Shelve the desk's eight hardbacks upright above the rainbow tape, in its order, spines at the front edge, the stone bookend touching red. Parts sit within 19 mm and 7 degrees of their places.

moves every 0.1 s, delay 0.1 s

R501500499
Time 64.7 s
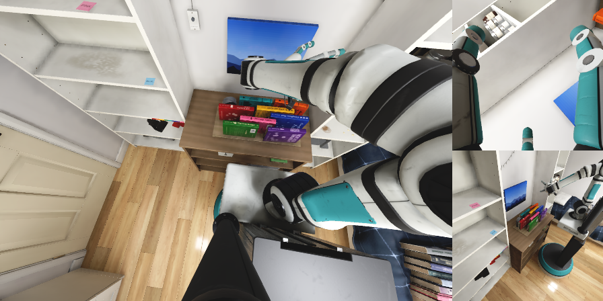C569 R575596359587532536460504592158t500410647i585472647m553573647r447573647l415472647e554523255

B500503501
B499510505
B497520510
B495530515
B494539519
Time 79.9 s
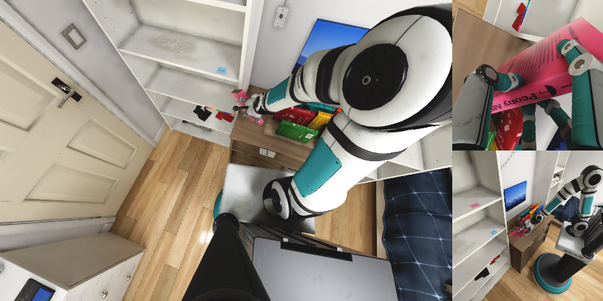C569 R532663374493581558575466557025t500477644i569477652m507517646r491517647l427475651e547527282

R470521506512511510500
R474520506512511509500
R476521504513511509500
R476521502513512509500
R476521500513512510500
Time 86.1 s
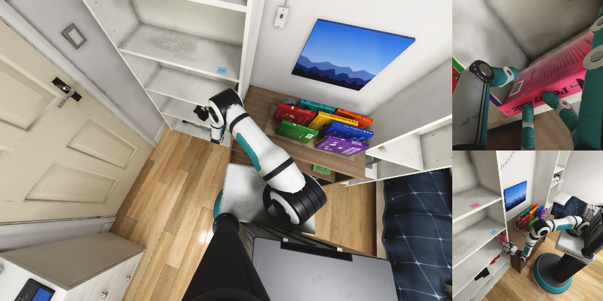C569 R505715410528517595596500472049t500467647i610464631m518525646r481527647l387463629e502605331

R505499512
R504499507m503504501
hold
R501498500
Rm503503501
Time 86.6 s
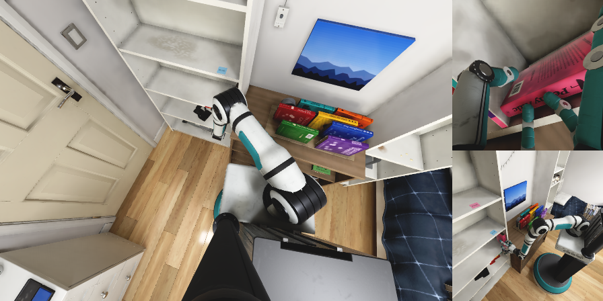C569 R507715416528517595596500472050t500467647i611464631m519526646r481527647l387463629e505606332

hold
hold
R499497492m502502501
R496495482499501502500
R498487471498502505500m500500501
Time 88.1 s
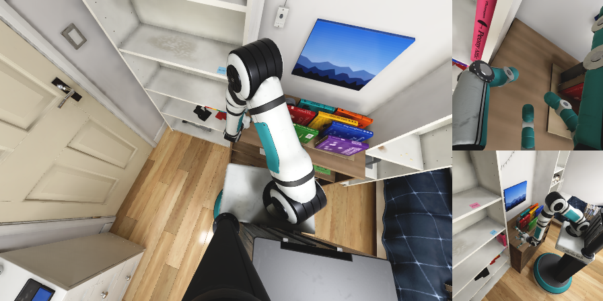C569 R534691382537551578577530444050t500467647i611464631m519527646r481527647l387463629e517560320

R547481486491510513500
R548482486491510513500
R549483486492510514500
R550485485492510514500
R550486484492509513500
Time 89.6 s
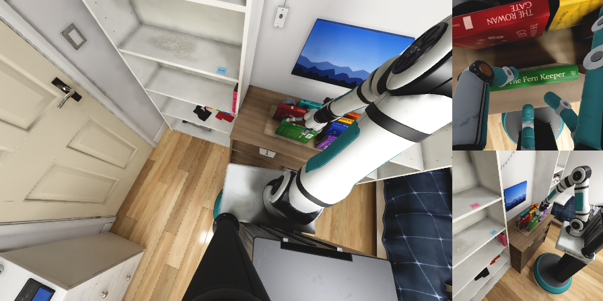C569 R613677356511595530510529405050t500467647i611464631m519527646r481527647l387463629e573532290

R553499481492510509500
R552498482492510509500
R551498482492510509500
R551498482491510508500
R550498482491510508500
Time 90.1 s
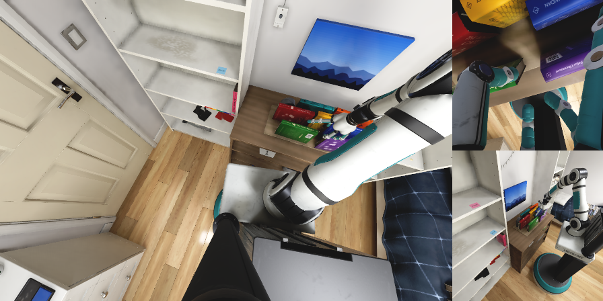C569 R641677346497599515488514402050t500467647i611464631m519527646r481527647l387463629e589539291

R548498483492510508500
R539498486494508506500
R527498490495505504500
R513498495497503502500
R504498498
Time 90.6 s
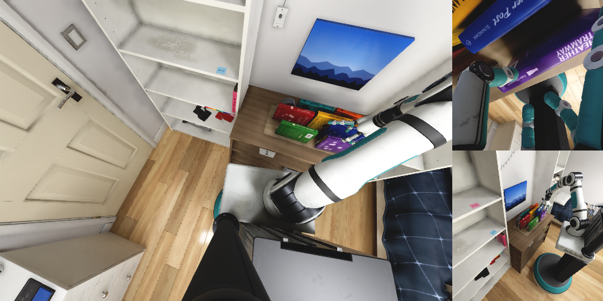C569 R661676339486599504474500404050t500467647i611464631m519527646r481527647l387463629e603549293

hold
hold
hold
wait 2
R497500500
hold
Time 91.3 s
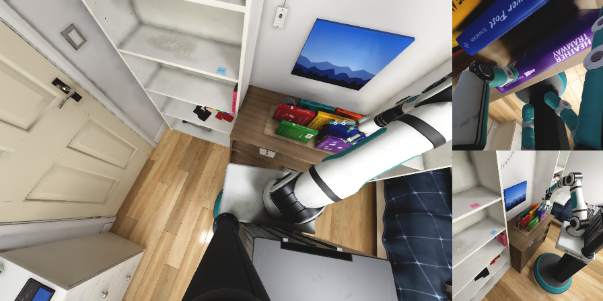C569 R661676339487599503473500404050t500467647i611464631m519527646r481527647l387463629e604549293

hold
hold
R501511500t500502500i502499498m499499500r501497500
R504524501t500505500m497496500r503495500
R510528499t500505500r503495500
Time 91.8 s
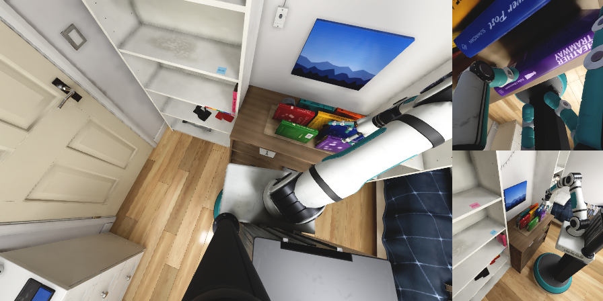C569 R661680340487599503473500404048t500468647i611464631m519526646r481526647l387463629e605550294

R516523496t500505500m497496500r503495499
R517517494t500505500m497496500r503495499
R514512495t500505500m497496500r503495500
R508506497t500505500m497496500r503496500
R503502498t500505500m497496500r500501500
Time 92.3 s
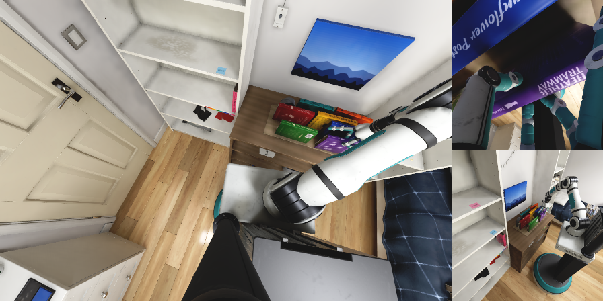C569 R669690338486599503473500404032t500476647i611464631m514520647r486519647l387463629e612560296

R501500499t500505500m497496500r499501500
Rt500505498m498496498r503495498
Rt500515491i499500501m493488492r510485492l504501504
R499499499500499500500t500524484i496501503m488480486r516478486l506502505
R499499499t500527481i493502506m486479485r516478484l506502505
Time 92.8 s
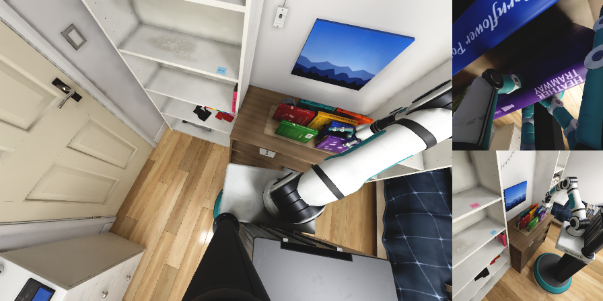C569 R670691338487599503473500404026t500480646i610464631m511518646r488518646l389464631e613561296

Ri494502505l506502505
Ri494502505r512478485l506502505
Ri495502504m488479485l506502505
Rl506502504
hold
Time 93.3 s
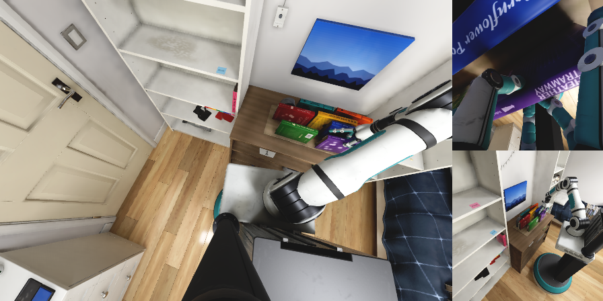C569 R670691338486599503474500403024t500481646i602467639m510517645r490518646l398467639e613561296

hold
R499497499i499500501m489478486r511477485l505502503
hold
Rm490478486r510477485l505502503
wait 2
Ri496501502l503501501
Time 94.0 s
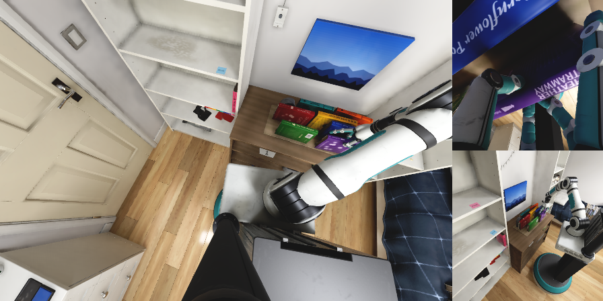C569 R670691338486599503474500403024t500481646i600467640m510517645r490517646l407470644e613561296

Rl511503505
Ri484505508l517505507
Ri484506508l517505506
Ri484506507l517506505
Ri483506506l517506504
Ri483505505l517506503
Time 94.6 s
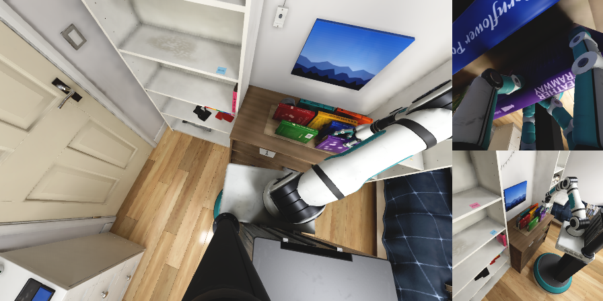C569 R670691338486599503474500403024t500481646i582473649m510517645r490517646l427476651e613561296

Ri483505504l517506502
Ri483506503l517507501
Ri483508502l517508500
hold
hold
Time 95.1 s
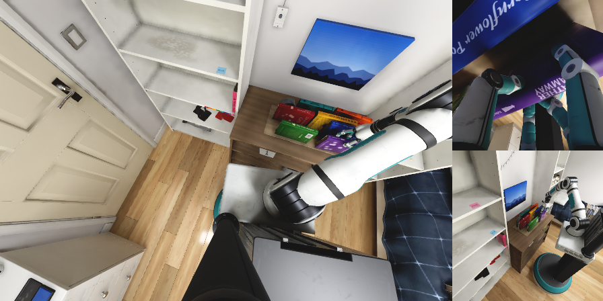C569 R670691338486599503474500403024t500481645i560478655m510518646r490518646l447480654e613561296

R496486499i484509500l514510499
R492473498501498500500i484511500l514513498
R482461497502494499500i489510500l512512499
R471456496502492500500i497509500l507512499
R463456496502490500500i501508500l505511499
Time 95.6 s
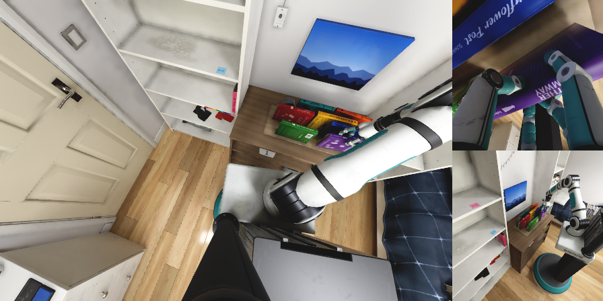C569 R666682337487599504478501403024t500482645i550480655m510518646r490518646l453480654e608554293

R458461497502488500500i503508500l503511499
R455465498503488500500
R453467500504489499500
R451470502504489499500
R450473505504489499500
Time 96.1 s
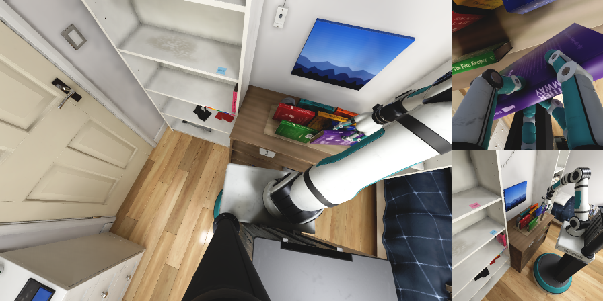C569 R644662336487599507498506400024t500482645i551480655m510518646r490518646l453480654e588536285

R450476507505489499500
R449479509506489499500
R448484511507489499500
R447488513507489499500
R447492514507489499500
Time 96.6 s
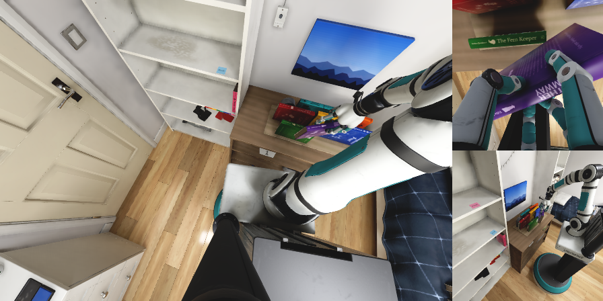C569 R618651341489598514518516403024t500482645i551480655m510518646r490518646l453480654e568527275

R448496515507489499500
R448501516507489499500
R448504517507489499500
R448506517507489498500
R449508517507489498500
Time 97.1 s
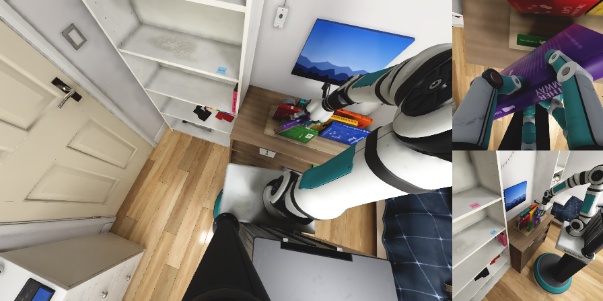C569 R589651350488597523538526411024t500482645i551480655m510518646r490518646l453480654e558524268

R449511516507489498500
R450513516507489498500
R450515515507490497500
R450516514506490497500
R450517512506490497500
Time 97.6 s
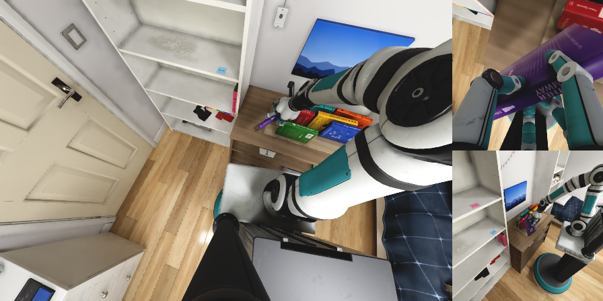C569 R562657359488594531557532424024t500482645i551480655m510518646r490518646l453481654e555524270

R450518510507490496500
R449519507508490495500
R449518505509490494500
R449518502509490493500
R449518500510490492500
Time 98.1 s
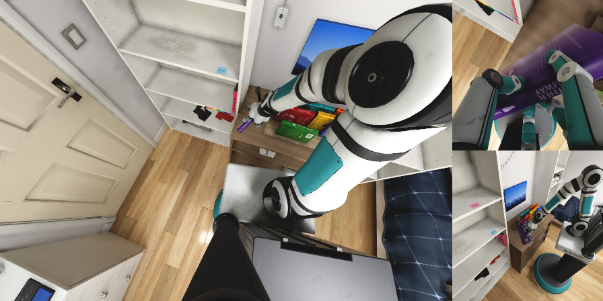C569 R535668364490591541573534440024t500482645i551480655m510518646r490518646l453480654e549527282

R452518499511491491500
R458517498513492491500
R465517498514492491500
R470516499514492491500
R475515501515493490500
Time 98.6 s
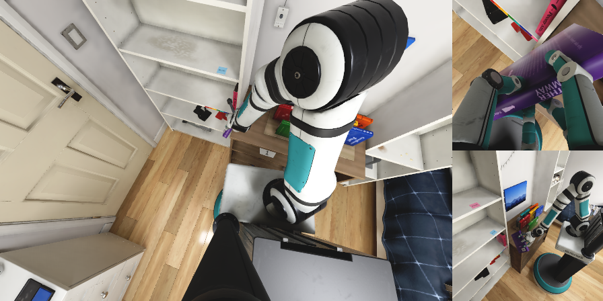C569 R512679364497582557586531460024t500482645i551480655m510518646r490518646l453480654e533533294

R479514503516494490500
R483513506516495490500
R486512509516496490500
R487512511516496489500
R488513513516496489500
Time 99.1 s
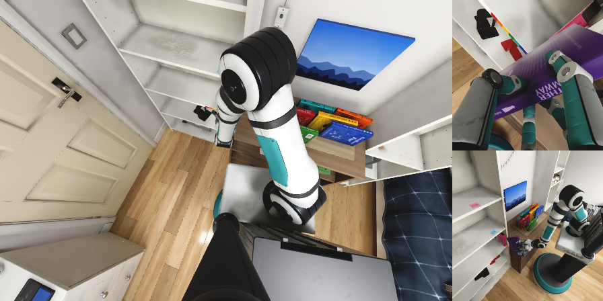C569 R501687367504563577595522477024t500482645i551480655m510518646r490518646l453480654e513547303

R490513515517496490500
R492513516517497490500
R492513516516497490500
R492512515515497491500
R494508511512498493500
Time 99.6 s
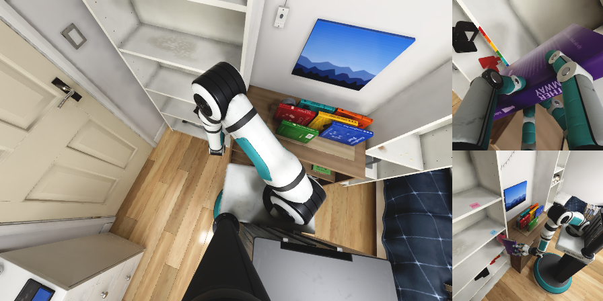C569 R496694376509538592599508487024t500482645i551480655m510518646r490518646l453480654e497569312

R496504506508499495500
R499500502505499498500
hold
hold
hold
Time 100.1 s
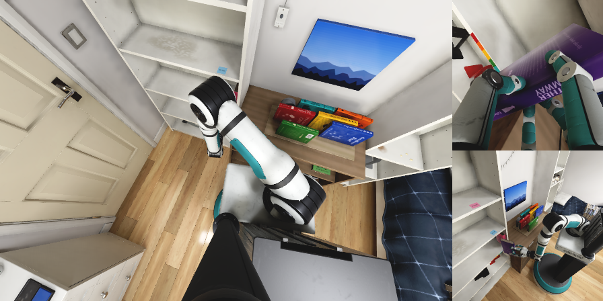C569 R494697380509525596600502490024t500482645i551480655m510518646r490518646l453480654e493579315

hold
hold
R502499499
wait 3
R504501509503503499500
R508505521504506498500
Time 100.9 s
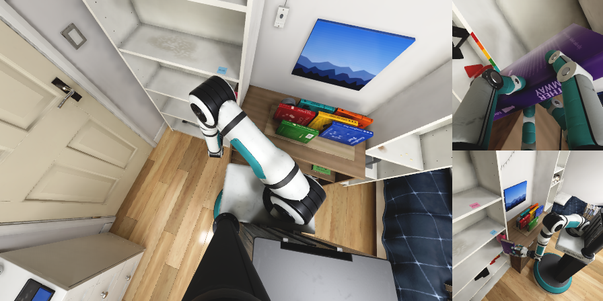C569 R494697380509526596600502490024t500482645i551480655m510518646r490518646l453480654e494579315

R511509531505508498500
R513510535505510498500
R514510537505510498500
R513509536505510498500
R511507530505508499500
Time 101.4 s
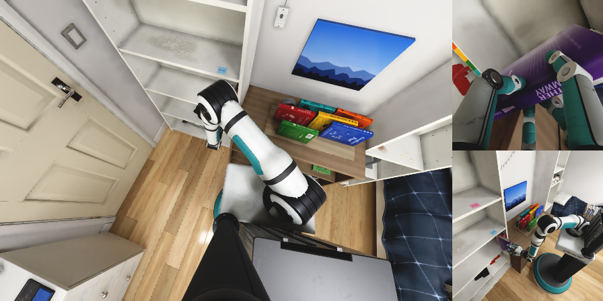C569 R500702397524518595597499475024t500482645i551480655m510518646r490518646l453480654e497590323

R510505524504505499500
R509503521503504499500
R509502520503503499500
R508502517502502499500
R506503512502501500500
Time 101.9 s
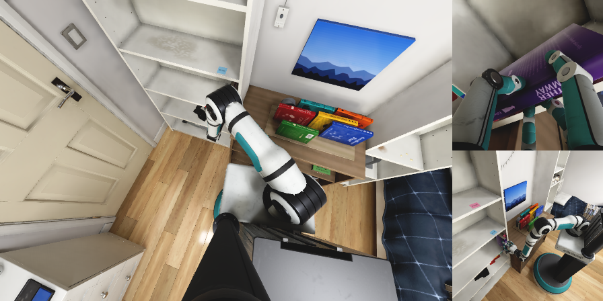C569 R505706411535513593594499465024t500482645i551480655m510518646r490518646l453480654e501600329

R503503506502501500500
R502503501
R501501499
hold
hold
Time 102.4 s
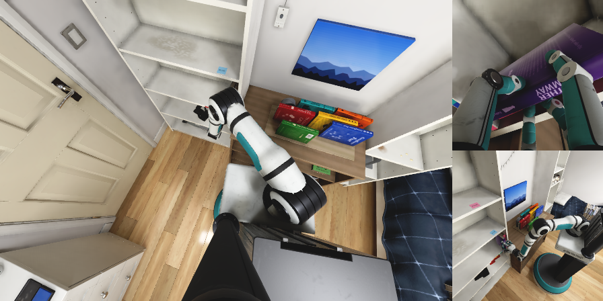C569 R507708415536511592593499463024t500482645i551480655m510518646r490518646l453480654e502604330

R500501498499500500500t500513493i501504500m495488494r505487494l502504500
Rt500499500i499500500m499500500r500499500l499500500
R500501497i499500500m499500500r499500500l499500500
Ri500501500m500500499r499500500l500501500
Rt500500499i500501500r499500499
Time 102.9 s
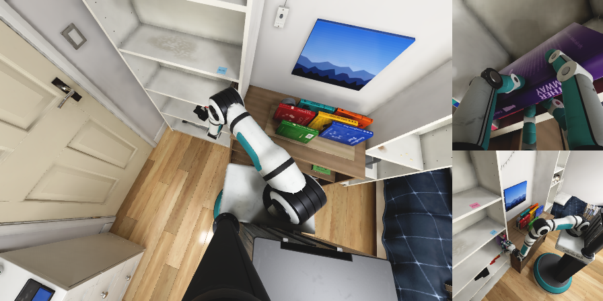C569 R506708415537512592593499463028t500480646i551479655m511520647r490520647l453479654e502604330

R500499496t500499499i504500500m501500499r499500499l496500500
R499499492500499500500t500493501i534492492m505502500r495502500l461491493
R497499487500498500500t500489501i551487482m508506500r491506500l446488485
R494498480499498501500t500489501m508506500l450488481
R491499476498497501500i527492484m504504500r496504500l470492483
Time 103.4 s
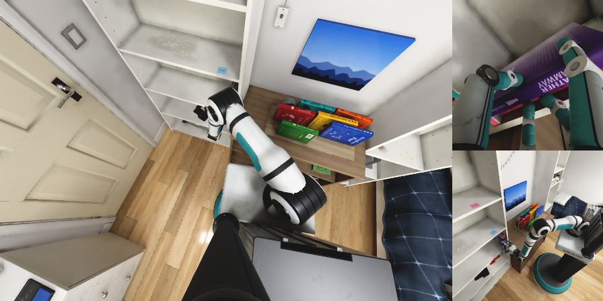C569 R506709412535512593594499465038t500473646i580473650m515523646r485523646l422472650e501603329

R487504485498496501500i514496490l487496491
R485511497498496501500i511497491l491497493
R486513507498497502500i507498494
R489511510498497501500l496499497
R497506512i502499498l497499497
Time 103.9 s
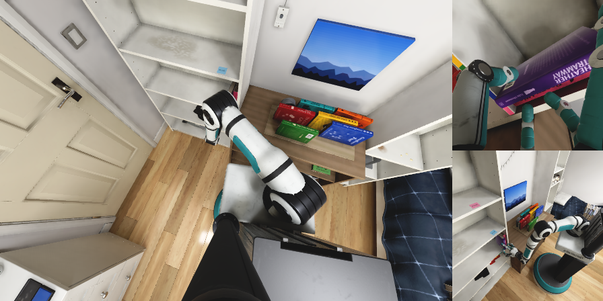C569 R499713407529516594596500471050t500467646i610464631m519527646r481526646l390464632e498604327

R503501514
R506499516
R506499515
R506499514m501501501
R505499511
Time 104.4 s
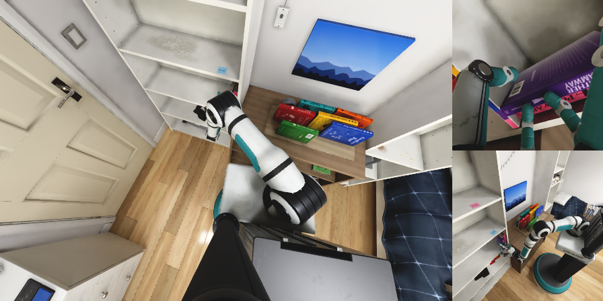C569 R499714415528517595596499472049t500467646i612463630m519526646r481526646l387463629e501607330

R504499506
Rm500501501
hold
Rm500502501
hold
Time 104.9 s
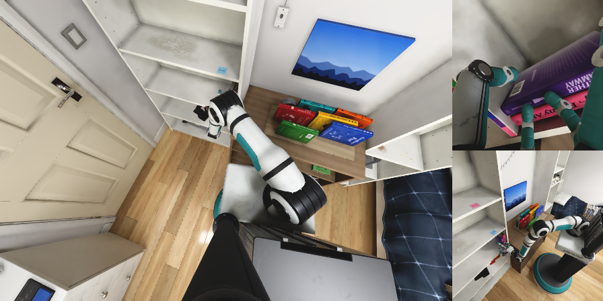C569 R500715418527517595596499472050t500467646i612463630m520526647r481526646l387463629e503608331

hold
hold
R499496487500501502500t500502500m498497500r501498500
R499492474500502503500m499499499r500499500
R507484464500503506500t500506498i499501501m496494497r504495498l502501502
R517476459499505510500t500500501i501500500m499498499r501500500l500501500
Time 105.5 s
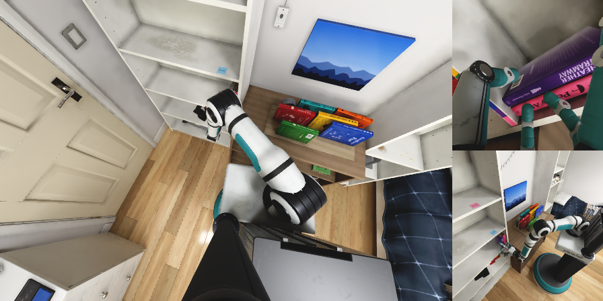C569 R500713411528518594596503471047t500468646i612463630m518526647r481525646l387463629e501605329

R528472460498507512500t500500501m501500500r500501500
R534471464498508513500t500506497i498500502m497495498r503495498l502501502
R541472469497509513500t500501500i500499500m500501501r500500501l499499500
R545474474497510514500t500503499i499500500m499499500r501499500l500499500
R549476479496510514500t500507498i498501502m497496498r503495498l504501503
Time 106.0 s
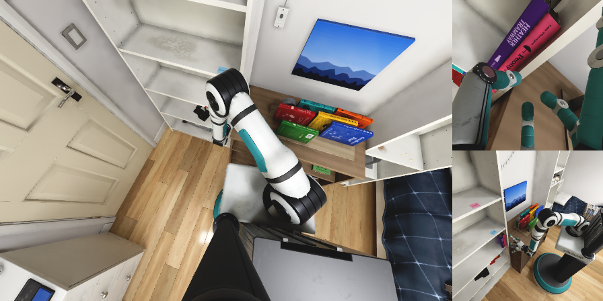C569 R517699392535530589588522458039t500472645i612463630m516522645r484523646l387464629e503582325

R551477484494510515500t500499500i501500499m500500501r500500501l501500500
R552477489493509515500t500496502m501502501r499502501l497499497
R553478493493509514500m502503502l496499496
R554478496493509514500
R554479497493509514500l496499496
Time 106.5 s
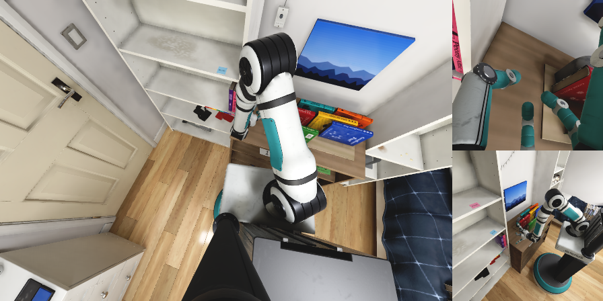C569 R544688386538549578571538441041t500471646i612463629m516523646r484523646l391464633e524558322

R555479497493509514500l498499498
R555480497493509514500
R555482496493509514500
R555484495493509514500
R555485494493509514500l496499496
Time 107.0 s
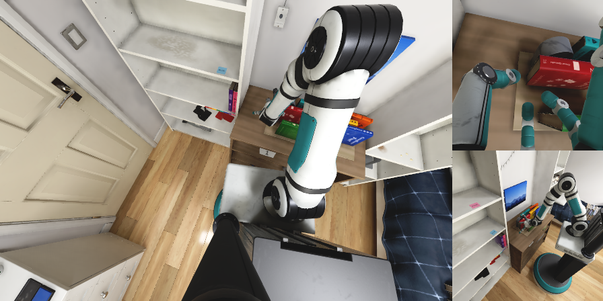C569 R572679384534569564549546426042t500471647i613463629m517523647r483524646l392465633e550541311

R555487493493509513500
R555491491493509513500l497499498
R556495489492509513500
R556497488492509513500l496499496
R556498487491510512500
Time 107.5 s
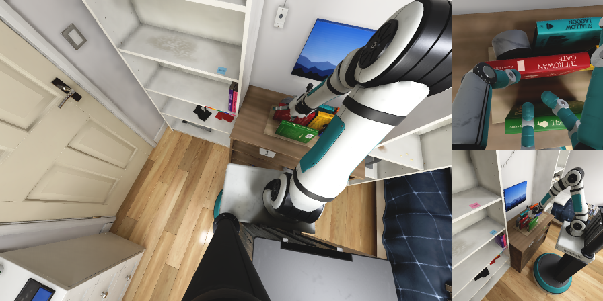C569 R602674380524584549524544413042t500471647i613463629m517523647r483524646l390464632e566535300

R556500485491510512500
R556501484491510512500
R556502483491510512500
R556501483490510511500
R555500484490510511500
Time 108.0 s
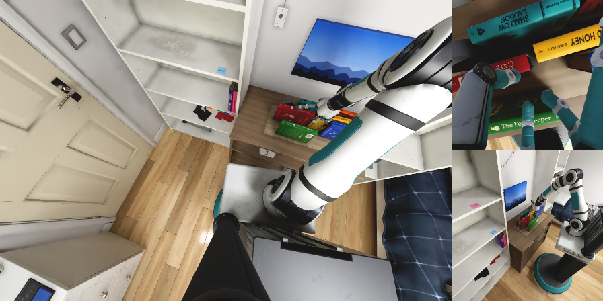C569 R631675372511595531499531405042t500471647i613463629m517523647r483524646l387463629e581539298

R554499484490510511500
R553499483490510511500
R552499483490510510500
R549498485491510509500
R544498486492509508500
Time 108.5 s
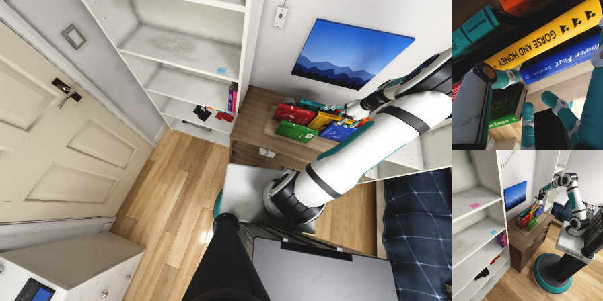C569 R659675363495599512477511403042t500471647i613463629m517523647r483524646l387463629e599551301

R533498489494507506500
R522499492496505504500
R510499496
R502499498499501500500
hold
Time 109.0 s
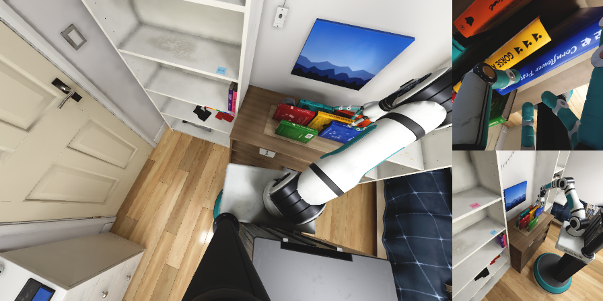C569 R672675359487599505467500406042t500471647i613463629m517523647r483524646l387463629e610562302

hold
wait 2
R498499500
R497499500
hold
hold
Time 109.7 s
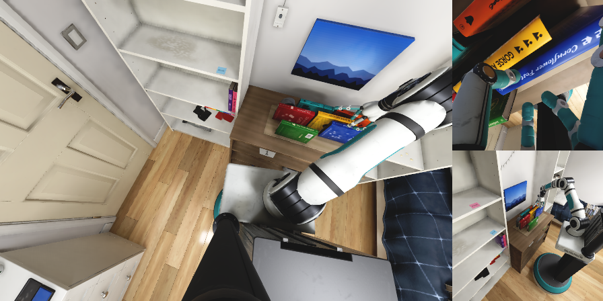C569 R672675359487599504467500406042t500471647i613463629m517523647r483524646l387463629e610562302

hold
R500508500
R502518500500499500500
R505521499
R507517498
R508513497
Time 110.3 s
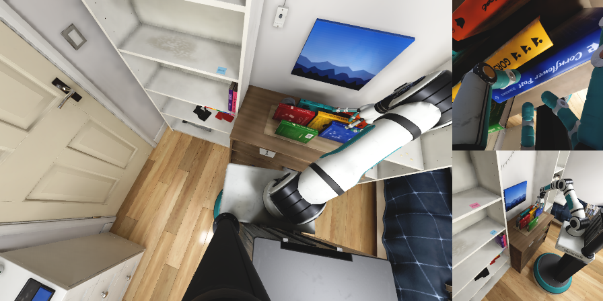C569 R673681359487599504468500405042t500471647i613463629m517523647r483524646l387463629e612566304

R509510495
R509508494
R507509493
R506507493
R505506493
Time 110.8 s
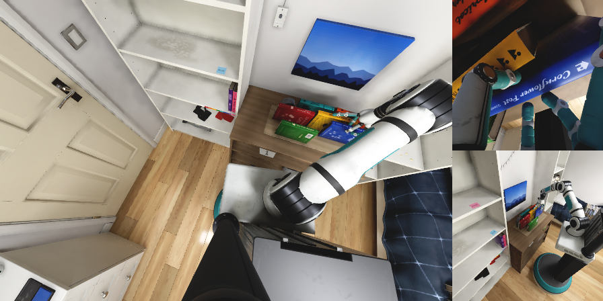C569 R678687357487599504468500405041t500472646i613463629m517523647r483524646l387463629e616571304

hold
R500501498
hold
hold
Rm499499500r500499500
R500499499m497496500r502496500
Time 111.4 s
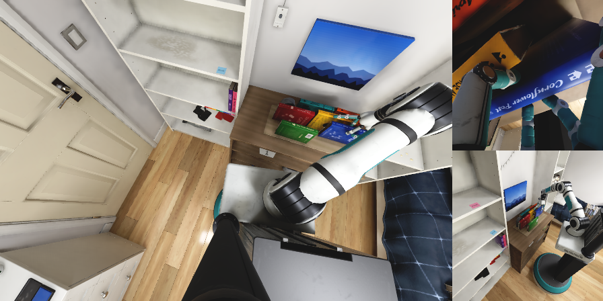C569 R679689356487599504468500405041t500471646i613463629m517523647r483524646l387463629e617573303

hold
Rm497496500r503496500
Rm497496500r503496500
Rm497496500
R499498499m497495500r503496500
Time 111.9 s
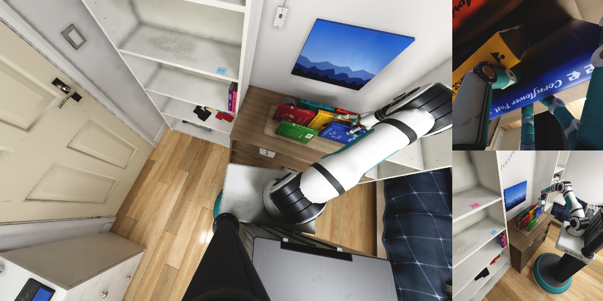C569 R680689355487599504468500405034t500471647i613463629m513518647r486518647l387463629e617573303

Rm500499500r503496500
R499497499r503496500
R499494499t500502499m499498499r501499499
R499486499t500513494i497501502m493490494r506492494l503501503
R499478499t500524488i494502505m487482488r511484488l505502505
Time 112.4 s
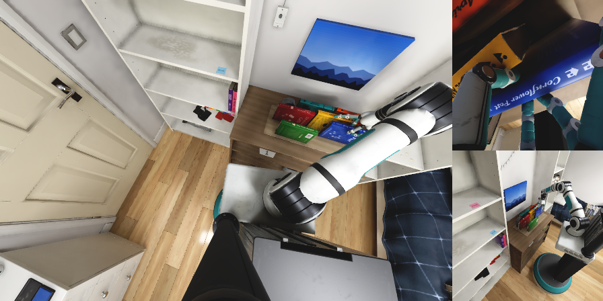C569 R680688355487599504468500405030t500470647i613463629m512516647r489515647l387463629e617572303

R499475500t500529483i494502505m485478484r514480485l506502505
R499477499t500521488i494502505l506502505
R499485499t500508496i494502505m489490492r510492493l506502505
R499492499t500484511i506498495m504511507r496512508l494498495
Rt500487510m502508507r498509508
